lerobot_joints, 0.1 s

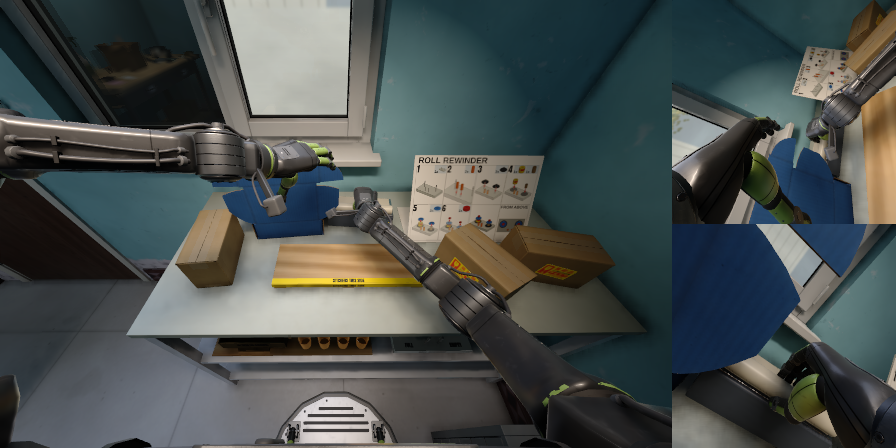R joints 48 9 -50 64 -12 -48 60, 708 -78 99, 48 -1 -88, 88 -4 48, 25, tips 17 23 125, 20 64 125, 4 64 125, -12 64 121, -28 61 109. L joints 123 40 -122 115 52 -29 46, 531 67 325, 47 -5 -88, -53 78 -33, 96, tips 15 23 117, 21 -117 118, 4 -117 119, -13 -118 115, -28 -115 95. Torso joints 461. Base. Head 0 46. Camera 101 2 632, 70 0 -72, 0 -100 0
{"right_j1.pos": 47.8, "right_j2.pos": 9.5, "right_j3.pos": -50.0, "right_j4.pos": 64.3, "right_j5.pos": -12.0, "right_j6.pos": -48.0, "right_j7.pos": 60.1, "right_grip.pos": 27, "right_thumb_x.pos": 16.7, "right_thumb_y.pos": 23.3, "right_thumb_z.pos": 124.8, "right_index_x.pos": 20.3, "right_index_y.pos": 63.6, "right_index_z.pos": 124.9, "right_middle_x.pos": 4.1, "right_middle_y.pos": 63.8, "right_middle_z.pos": 124.9, "right_ring_x.pos": -12.3, "right_ring_y.pos": 64.0, "right_ring_z.pos": 120.8, "right_little_x.pos": -27.6, "right_little_y.pos": 61.3, "right_little_z.pos": 109.3, "left_j1.pos": 123.5, "left_j2.pos": 40.4, "left_j3.pos": -121.8, "left_j4.pos": 115.0, "left_j5.pos": 52.0, "left_j6.pos": -28.6, "left_j7.pos": 46.1, "left_grip.pos": 100, "left_thumb_x.pos": 14.9, "left_thumb_y.pos": 23.2, "left_thumb_z.pos": 116.9, "left_index_x.pos": 21.1, "left_index_y.pos": -116.6, "left_index_z.pos": 117.6, "left_middle_x.pos": 3.9, "left_middle_y.pos": -117.0, "left_middle_z.pos": 118.8, "left_ring_x.pos": -12.6, "left_ring_y.pos": -118.1, "left_ring_z.pos": 115.0, "left_little_x.pos": -28.3, "left_little_y.pos": -114.6, "left_little_z.pos": 94.6, "t1.pos": 461.3, "forward.pos": 0.0, "left.pos": 0.0, "turn_left.pos": 0.0, "pan.pos": -0.1, "tilt.pos": 45.8}

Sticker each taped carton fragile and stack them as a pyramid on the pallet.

{"right_j1.pos": 50.4, "right_j2.pos": 8.8, "right_j3.pos": -49.6, "right_j4.pos": 57.7, "right_j5.pos": -11.5, "right_j6.pos": -42.8, "right_j7.pos": 59.4, "right_grip.pos": 10, "right_thumb_x.pos": 20.7, "right_thumb_y.pos": 71.3, "right_thumb_z.pos": 101.8, "right_index_x.pos": 19.7, "right_index_y.pos": 41.3, "right_index_z.pos": 115.5, "right_middle_x.pos": 4.1, "right_middle_y.pos": 53.8, "right_middle_z.pos": 119.9, "right_ring_x.pos": -12.3, "right_ring_y.pos": 60.0, "right_ring_z.pos": 119.8, "right_little_x.pos": -27.8, "right_little_y.pos": 61.9, "right_little_z.pos": 109.4, "left_j1.pos": 123.2, "left_j2.pos": 39.8, "left_j3.pos": -122.0, "left_j4.pos": 114.1, "left_j5.pos": 52.3, "left_j6.pos": -28.1, "left_j7.pos": 45.8, "left_grip.pos": 100, "left_thumb_x.pos": 15.0, "left_thumb_y.pos": 23.2, "left_thumb_z.pos": 116.9, "left_index_x.pos": 21.1, "left_index_y.pos": -116.8, "left_index_z.pos": 117.6, "left_middle_x.pos": 3.9, "left_middle_y.pos": -117.2, "left_middle_z.pos": 118.7, "left_ring_x.pos": -12.7, "left_ring_y.pos": -118.1, "left_ring_z.pos": 115.0, "left_little_x.pos": -28.3, "left_little_y.pos": -114.7, "left_little_z.pos": 94.6, "t1.pos": 461.3, "forward.pos": 0.1, "left.pos": 0.0, "turn_left.pos": 0.0, "pan.pos": -0.1, "tilt.pos": 45.8}
